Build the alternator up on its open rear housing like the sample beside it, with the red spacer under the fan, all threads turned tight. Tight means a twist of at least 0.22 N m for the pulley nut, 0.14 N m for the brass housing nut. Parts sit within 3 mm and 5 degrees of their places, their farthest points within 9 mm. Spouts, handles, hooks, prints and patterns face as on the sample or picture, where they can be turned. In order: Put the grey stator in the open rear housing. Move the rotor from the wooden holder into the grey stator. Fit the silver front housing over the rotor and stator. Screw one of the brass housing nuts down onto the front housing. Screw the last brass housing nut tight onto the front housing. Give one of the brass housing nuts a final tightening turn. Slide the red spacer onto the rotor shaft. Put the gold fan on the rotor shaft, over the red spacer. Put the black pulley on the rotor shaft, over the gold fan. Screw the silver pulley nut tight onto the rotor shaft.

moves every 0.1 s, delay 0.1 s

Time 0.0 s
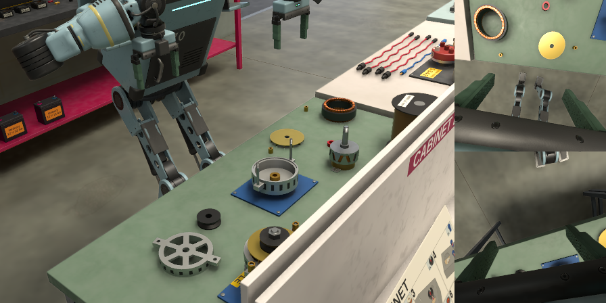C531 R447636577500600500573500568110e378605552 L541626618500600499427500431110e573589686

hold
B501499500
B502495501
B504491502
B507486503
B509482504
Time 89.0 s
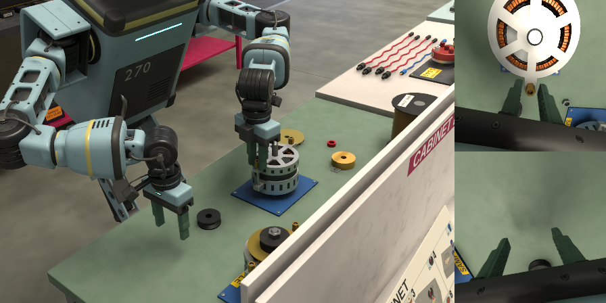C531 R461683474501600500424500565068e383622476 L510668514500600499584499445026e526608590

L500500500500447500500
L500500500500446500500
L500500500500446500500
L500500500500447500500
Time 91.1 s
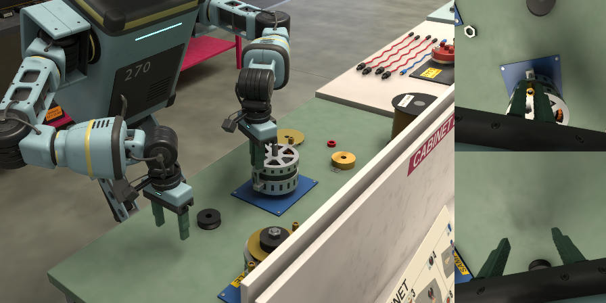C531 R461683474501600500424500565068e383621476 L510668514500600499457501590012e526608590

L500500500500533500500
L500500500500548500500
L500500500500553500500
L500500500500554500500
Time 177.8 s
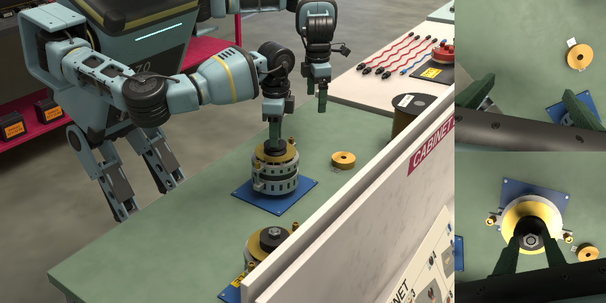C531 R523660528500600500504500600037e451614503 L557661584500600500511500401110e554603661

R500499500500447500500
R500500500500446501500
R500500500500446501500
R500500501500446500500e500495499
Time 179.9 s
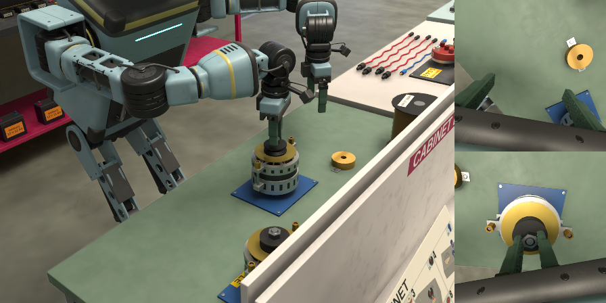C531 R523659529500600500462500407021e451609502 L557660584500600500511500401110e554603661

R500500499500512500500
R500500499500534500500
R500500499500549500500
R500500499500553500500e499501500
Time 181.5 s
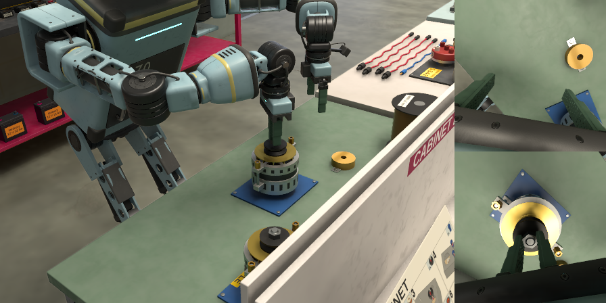C531 R523660529499600500498500600021e451615503 L557660584500600500511500401110e554603661

R502499499499554500500
R501499499499554500500
R501499498499553500500
R501499498499553500500e501502501
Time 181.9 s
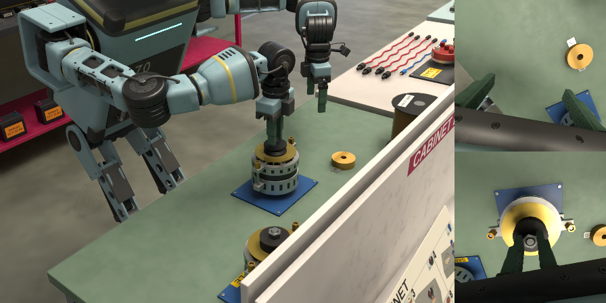C531 R523660529499600501571500571021e451617504 L557660584500600500511500401110e554603661

R501499498499554500500
R501499498499554500500
R501499498499554500500
R501499498499554500500e501503503
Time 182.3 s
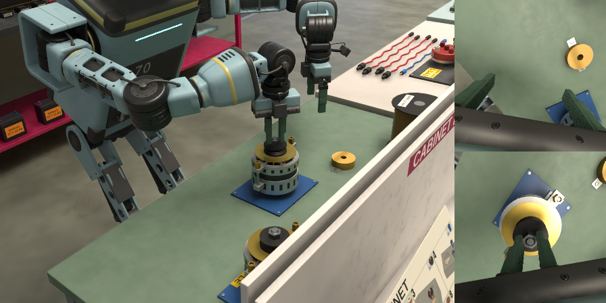C531 R523660529499600501600501498021e451619504 L557660584500600500511500401110e554603661

R501499498499553500500
R500499498499553500500
R500498498499542500500
R500498498499521500500
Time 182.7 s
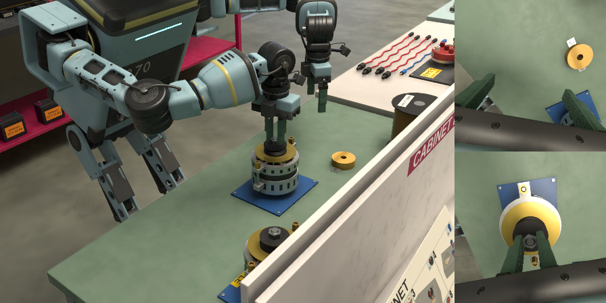C531 R523660529499600501570501428021e452622506 L557660584500600500511500401110e554602661

hold
hold
R500498498500499500516
hold
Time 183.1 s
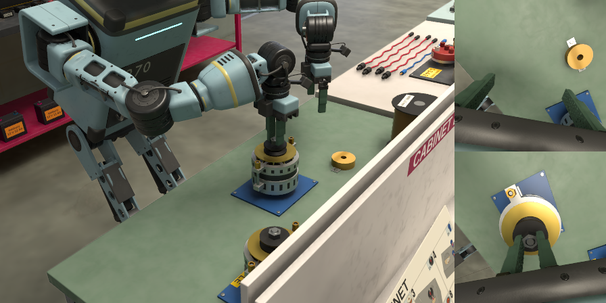C531 R523660529499600501562501421023e451622506 L557660584500600500511500401110e554602661

R500500500
hold
R500500501499496500500
R500500500500478500500
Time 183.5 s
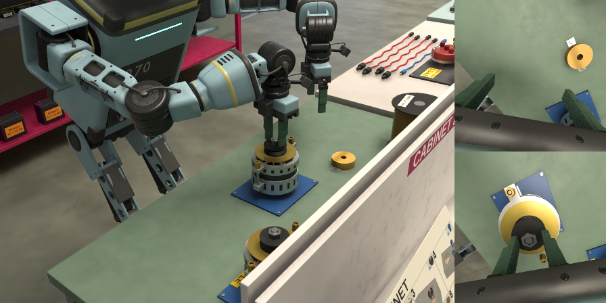C531 R523660528499600501563501422037e452622506 L557660584500600500511500401110e554602661

R500500500500458500500e500492497
R500500500500448500500
R500499500500447500500
R500500500500447501500
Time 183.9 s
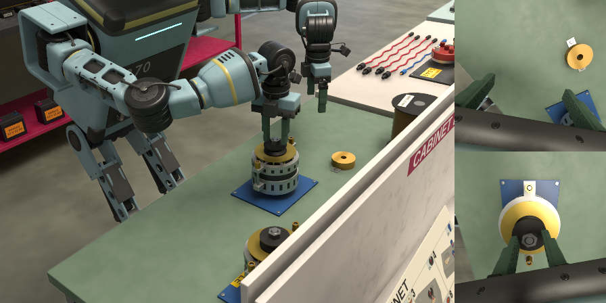C531 R523659528500600500596500473037e451619505 L557660584500600500511500401110e554602661

R500500500500446500500e500492497
R500500500500446500500
R500500499501447500500
R500500500501447500500
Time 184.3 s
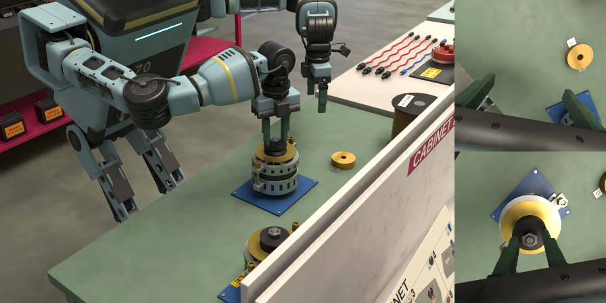C531 R523659528500600500581500559037e451617504 L557660584500600500511500401110e554602661

R500500500500447500500
R500500500500446500500e500492498
R500500500500446500500
R500500500500447500500
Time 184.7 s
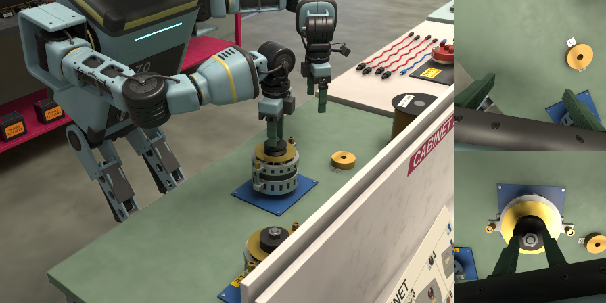C531 R523659528500600500523500597037e451614503 L557660584500600500511500401110e554602661

R500500500500447500500
R500500500500446500500
R500500500500446500500e501495499
R500500500500447500500
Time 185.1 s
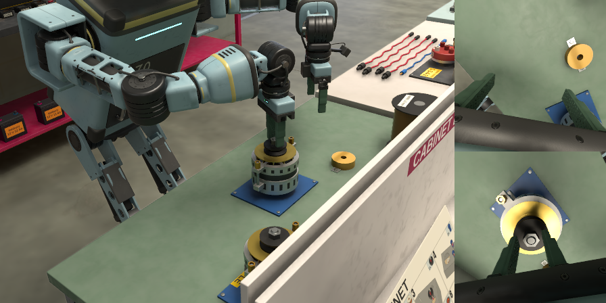C531 R523660528500600500445500584037e451613502 L557660584500600500511500401110e554603661

R500500500500447500500
R500499500500446500500
R500500500500446500500e500494499
R500500500500447500500
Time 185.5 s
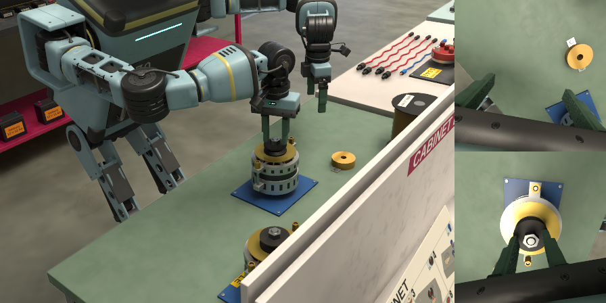C531 R523659528500600500402500519037e451611502 L557660584500600500511500401110e554603661

R500500500500447500500
R500500500500446500500
R500500500500446500500
R500500500500447500500e501495500
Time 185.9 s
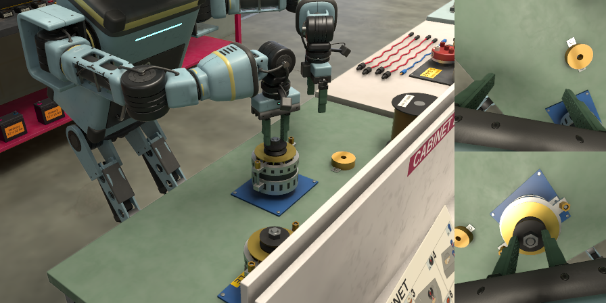C531 R523659528500600500419500442037e451611502 L557660584500600500511500401110e554603661

R500500500500451500500
R500500500500469500500
hold
R500500500500498500500
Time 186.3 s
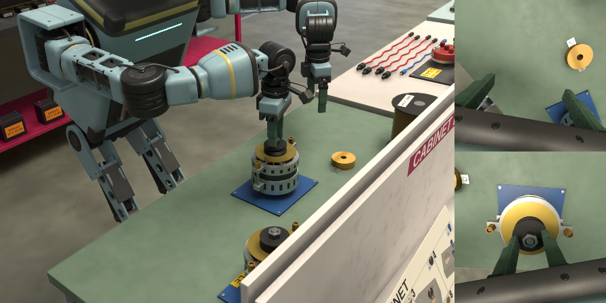C531 R523660528500600500463500407037e451609502 L557660584500600500511500401110e554603661

hold
hold
R500500500500501500463
hold
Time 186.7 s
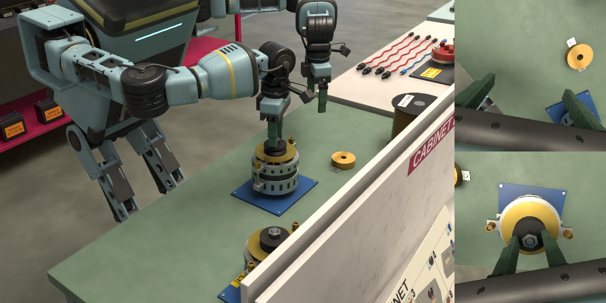C531 R523659528500600500464500407034e451609502 L557660584500600500511500401110e554603661

hold
hold
R500500499500503500500
R500500499500522500500
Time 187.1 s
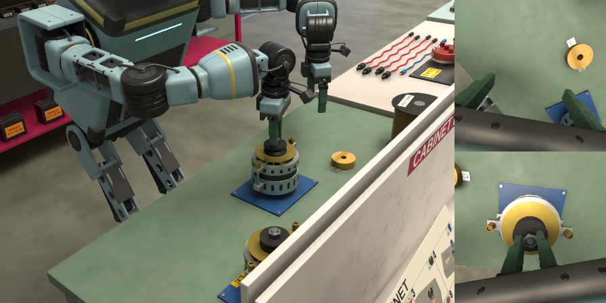C531 R523659529500600500463500407021e451610502 L557660584500600500511500401110e554603661

R500500499500543500500
R500500499500552500500e500500500
R500500500500553500500
R500500500500553500500
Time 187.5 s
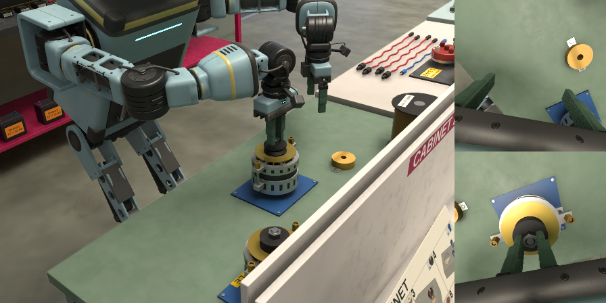C531 R523660528500600500416500446021e451610502 L557660584500600500511500401110e554602661

R500500500500554500500
R500500500500554500500e499500499
R500500500500553499500
R501500500500553499500
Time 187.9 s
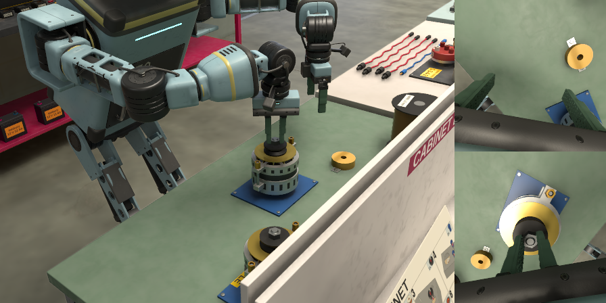C531 R523660528500600500406499533021e451611502 L557661584500600500511500401110e554603661

R501500500500554499500
R501499500499554499500
R501499499499554499500e500502500
R501499499499554499500
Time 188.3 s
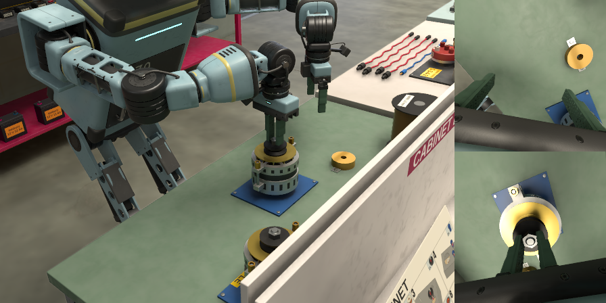C531 R523660529499600500450499587021e451613503 L557660584500600500511500401110e554603661

R501499499499553499500
R501499499499553499500e500502501
R501499499499554499500
R501499499499554499500
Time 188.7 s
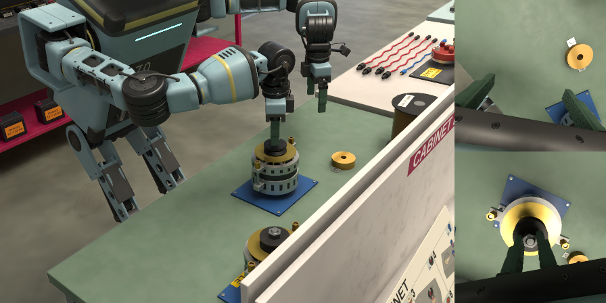C531 R523660529499600500527500596021e451615503 L557660584500600500511500401110e554602661

R501499499499554500500
R501499498499553500500e501502501
R501499498499553500500
R501499498499554500500
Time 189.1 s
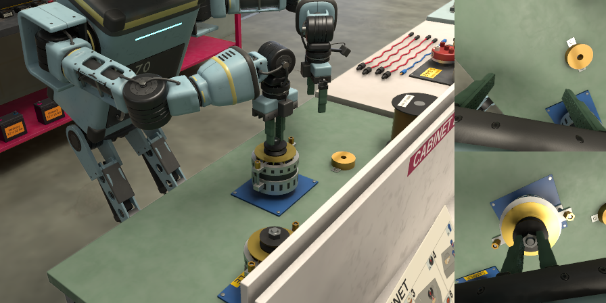C531 R523660529499600501588500547021e451617504 L557661584500600500511500401110e554603661

R501499498499554500500
R501499498499554500500e501502502
R501499498499554500500
R501499498499554500500
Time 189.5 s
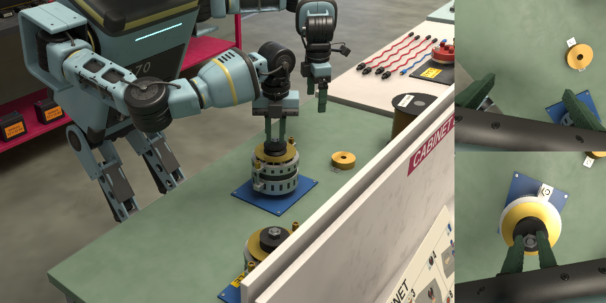C531 R523660529499600501595501468021e451620505 L557660584500600500511500401110e554602661

R500498498499550500500
R500498498499531500500
R500498498499511500500
hold
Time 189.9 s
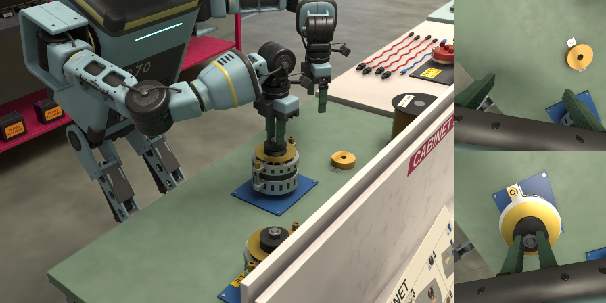C531 R523660529499600501562501422021e452622506 L557660584500600500511500401110e554602661

hold
R500498498499500500516
hold
hold
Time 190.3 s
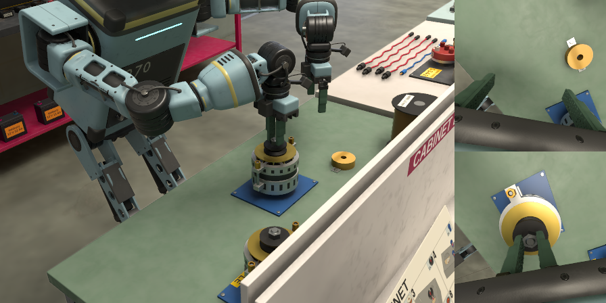C531 R523660528500600500561501421029e452622506 L557660584500600500511500401110e554602661

hold
R500501501500496500500
R500500501500478500500e501494498
R500500500500458500500
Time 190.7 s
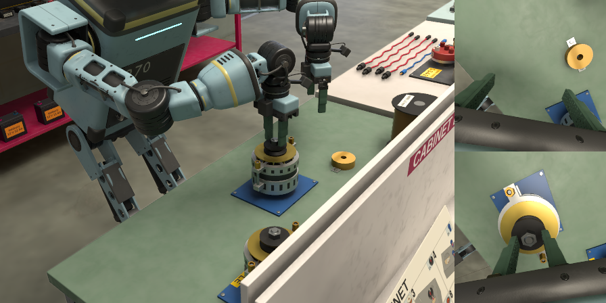C531 R523660528499600500567500425037e452621505 L557660584500600500511500401110e554603661

R500500500500449500500
R500501500500448501500
R500500500500448501500e499492497
R500499500501448500500
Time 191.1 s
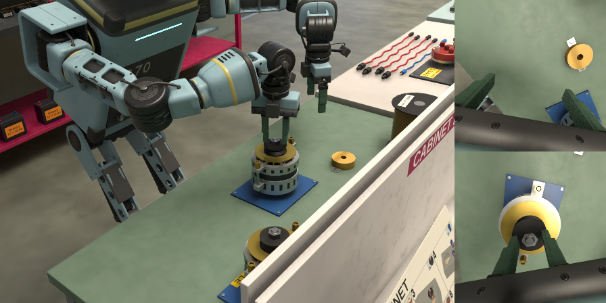C531 R523660528499600500600501491037e452618504 L557660584500600500511500401110e554603661

R500500500501448500500
R500500500500448500500
R500500500500448500500
R500500500500448500500e500492498
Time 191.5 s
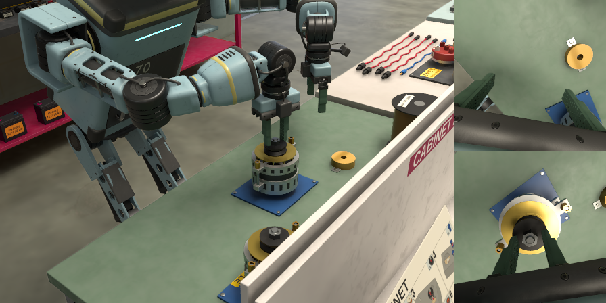C531 R523660528500600500577500564037e451616503 L557660584500600500511500401110e554603661

R500500500500448500500
R500500500500448500500
R500500500500448501500
R500499500500447500500
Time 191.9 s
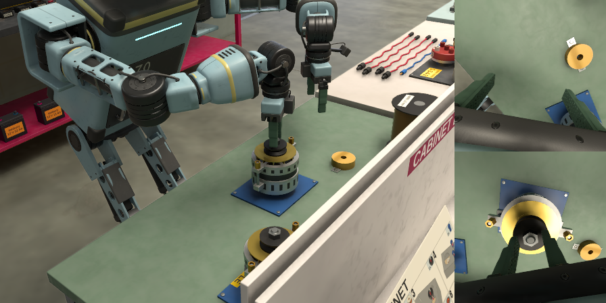C531 R523660528500600500510500600037e451614503 L557660584500600500511500401110e554602661

R500500500500447500500e500494498
R500500500500452500500
R500500500500470500500
R500500500500489500500
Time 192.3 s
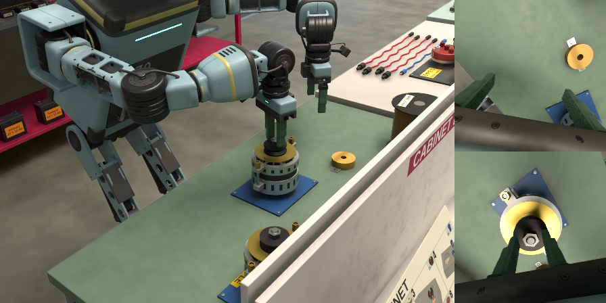C531 R523659528500600500439500579037e451612502 L557660584500600500511500401110e554603661

hold
hold
R500500500500500500463
hold
hold
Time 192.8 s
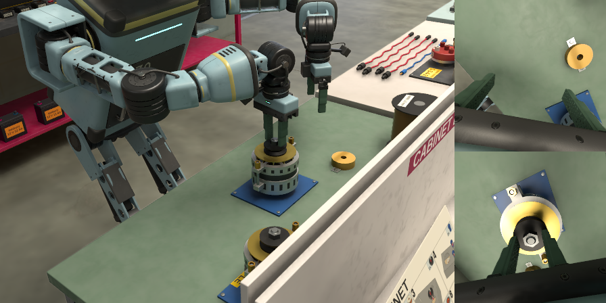C531 R523660529500600500438500578022e451613502 L557660584500600500511500401110e554603661

hold
R501500499500504500500
R501500499500521500500
R501499499500539500500
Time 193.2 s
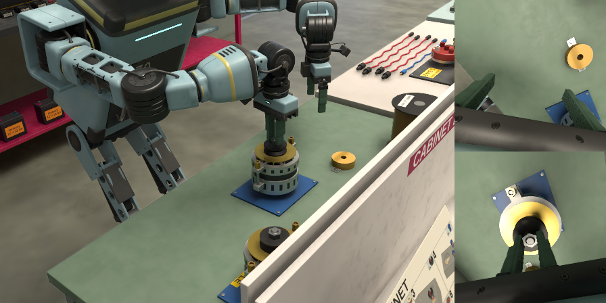C531 R523660529500600500443500582021e451613502 L557660584500600500511500401110e554603661

R501499499499547500500
R501499499499549500500e500501501
R501499499500550500500
R501499499500550499500
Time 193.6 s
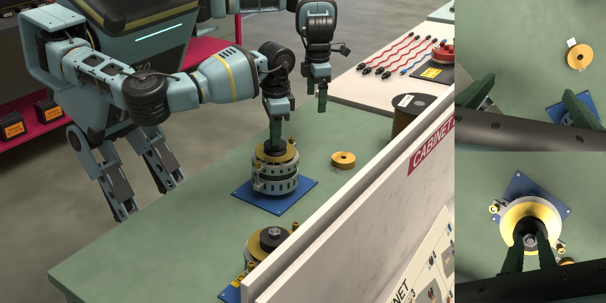C531 R523660529499600500508500600021e451615503 L557660584500600500511500401110e554603661

R501499499499549499500e500502501
R501499499500549500500
R501499499500550499500
R501499499499547499500
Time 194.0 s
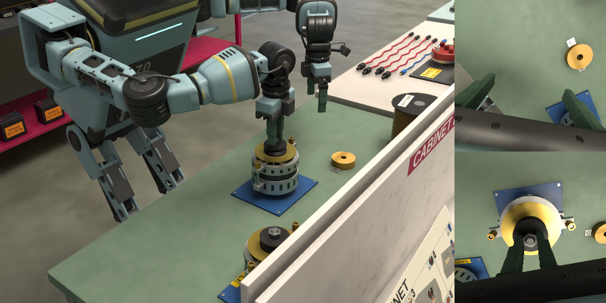C531 R523660529499600500572500569021e451616504 L557660584500600500511500401110e554602661

R501499499499529500500
hold
R501499499500502499500
Re500496498
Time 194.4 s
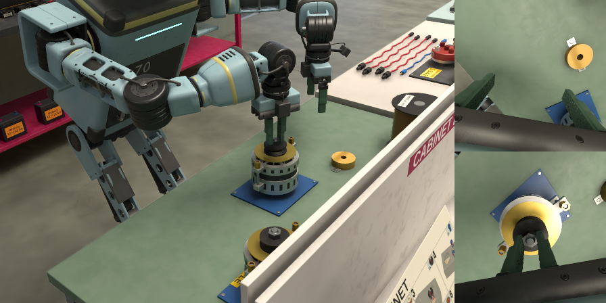C531 R523660529499600500592501540021e451618504 L557660584500600500511500401110e554602661

hold
hold
R501499499499519500500
R501499499499537500500
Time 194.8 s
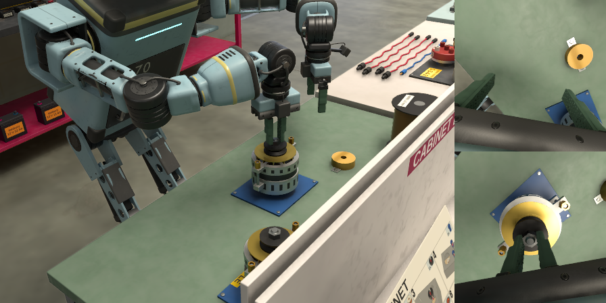C531 R523660529499600500593501537021e452617504 L557660584500600500511500401110e554603661

R501499499499544499500
R501499499499544499500e500503501
R501499499499544500500
R501499499499545499500
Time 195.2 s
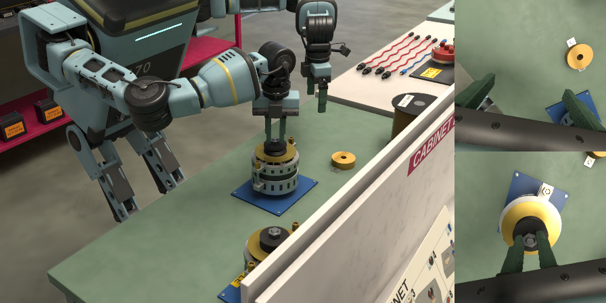C531 R523660529499600500596501473021e452619505 L557660584500600500511500401110e554602661

R501499499499545499500
R501499499499541500500e500502501
R501499499499526499500
hold
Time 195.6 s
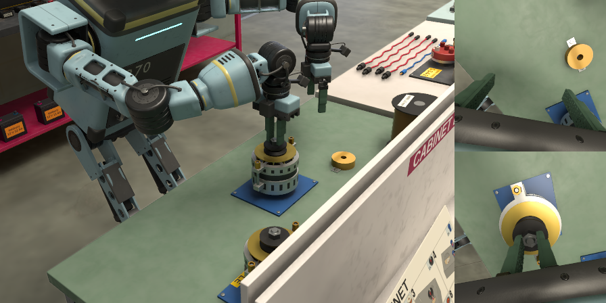C531 R523660529499600501563501423021e452621505 L557661584500600500511500401110e554603661

hold
hold
R501498499500500500516
hold
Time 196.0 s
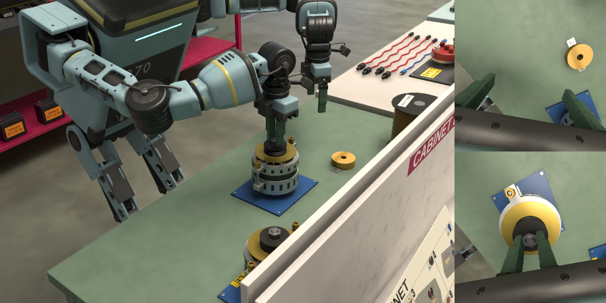C531 R523660529499600501560502420023e452621505 L557660584500600500511500401110e554603661

hold
hold
R500501500499489499500
R500501500500471500500
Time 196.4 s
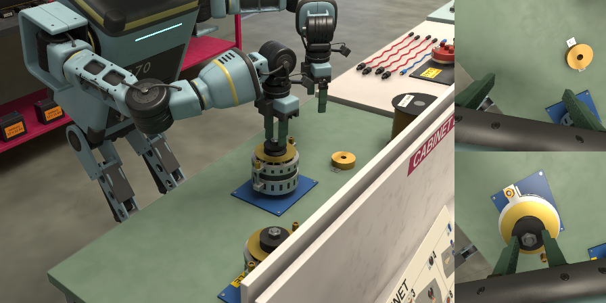C531 R523659528499600500565501424037e452621505 L557660584500600500511500401110e554603661

R499500500500458500500
R500500500500454500500
R500500500500454500500e499492497
R500500500500454500500
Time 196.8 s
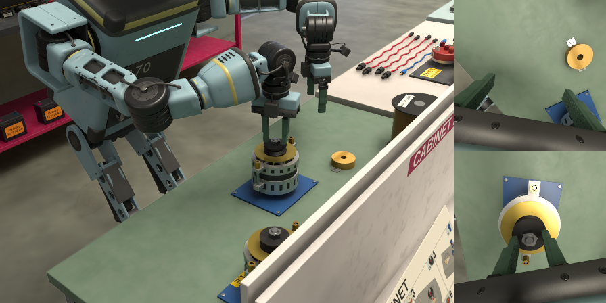C531 R523660529499600500598501480037e452619504 L557660584500600500511500401110e554603661

R500500499500454500500
R500501500501454501500
R500500500500453500500
R500499500500453500500e500493498
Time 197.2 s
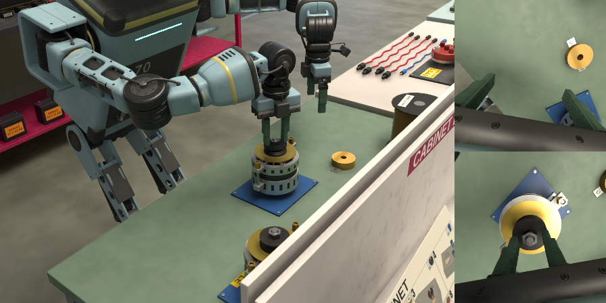C531 R523660528500600500588500548037e451617504 L557661584500600500511500401110e554602661

R500499500500454500500
R500500500500454500500
R500501500500464500500
R500500500500483500500
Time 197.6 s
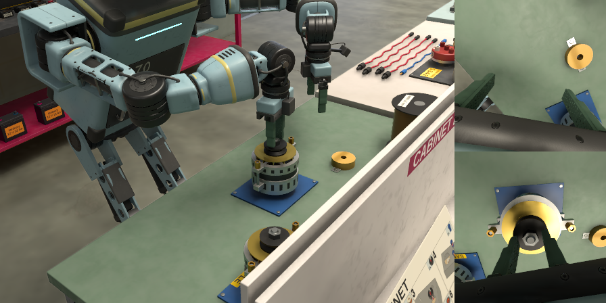C531 R523660528500600500542500591037e451615503 L557660584500600500511500401110e554602661

hold
hold
R500500500500500500463
hold
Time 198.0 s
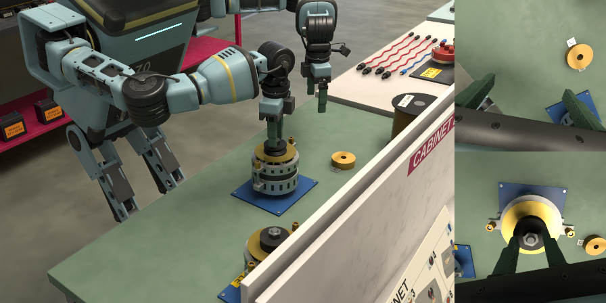C531 R523660528500600500539500592033e451615503 L557660584500600500511500401110e554602661

hold
hold
R500500499500502501500
R500500499500514501500
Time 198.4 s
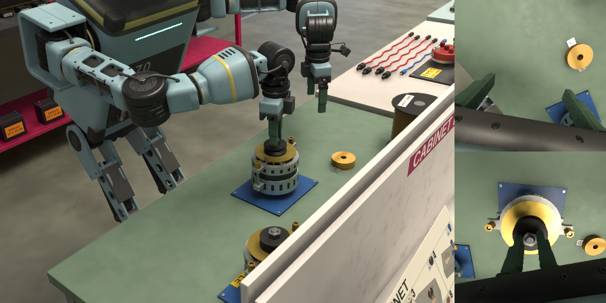C531 R523660529500600500539500592021e451615503 L557660584500600500511500401110e554602661

R500500499500527500500
R500500499500533500500e500500500
R500499499500532500500
R500499499500521500500
